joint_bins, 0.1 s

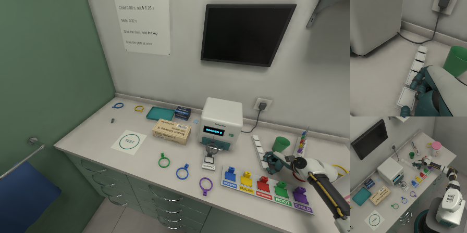R joints 2 51 82 73 -47 6, 461 -482 9, 10 43 -90, 98 -22 1, 22, tips 17 21 107, 16 72 108, 6 43 74, -10 40 66, -21 39 60. Torso joints 456. Base. Camera 76 -9 669, 77 -2 -64, -3 -100 0

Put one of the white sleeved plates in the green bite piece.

128 128 128 128 128 128 50 128 128 128 128 127 128 128 128 127 128 128 127 128 128 127 128 128 128 128
